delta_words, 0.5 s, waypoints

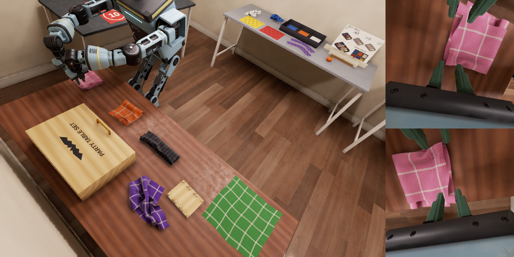R -608 938 1103, 24 97 -2, -64 14 -75, 24. L -530 931 1037, -7 97 25, 63 -15 76, 24. Base. Camera 1005, 15 76 63, 98 -19 0

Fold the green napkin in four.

R right 7 up 30 away 8 tipnear 4 tipleft 3 L right 6 up 30 away 8 tipnear 4 tipleft 4 B500500500
